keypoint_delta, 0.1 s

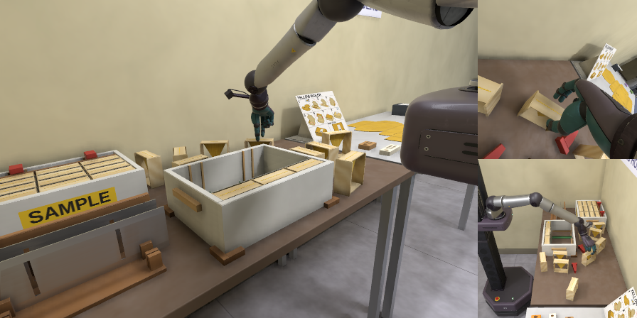R 67 240 1027, 1 100 3, 23 -3 97, 47, tips 15 16 125, 24 78 125, 6 78 126, -10 40 66, -21 39 60. Base. Camera 1145, -1 31 95, 100 5 0

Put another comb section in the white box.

R499511500502500507499499498i500500500m500500500r500500500l501500500 B500500500
